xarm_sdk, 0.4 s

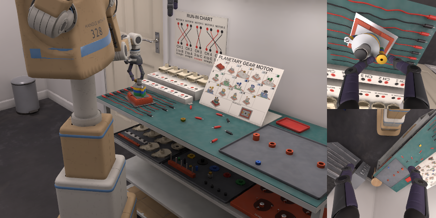R 385 -140 639, 0 0 -100, 0 100 0, 126, tips 0 -74 146, 0 74 147. L 81 642 122, 1 0 -100, -89 46 -1, 31, tips 0 24 146, 0 -23 146. Base. Camera 520 -1330 809, -13 91 -40, 99 14 -1
right.set_servo_cartesian([384.7, -140.2, 638.8, -179.9, -0.1, 180.0])
right.set_gripper_position(850)
right.move_thumb(0.0, -74.4, 146.1)
right.move_index(0.0, 73.6, 146.7)
left.set_servo_cartesian([81.1, 641.8, 121.8, -179.5, 0.0, -117.2])
left.set_gripper_position(206)
left.move_thumb(0.0, 23.9, 146.0)
left.move_index(0.0, -23.3, 146.4)
base.move(0.0, 0.0, 0.0)

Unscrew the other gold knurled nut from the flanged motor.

right.set_servo_cartesian([384.5, -140.2, 638.8, -179.8, -0.1, 180.0])
left.set_servo_cartesian([81.0, 642.8, 121.1, -180.5, 0.4, -116.1])
left.set_gripper_position(157)
left.move_thumb(0.0, 20.7, 146.0)
left.move_index(0.0, -20.4, 146.4)
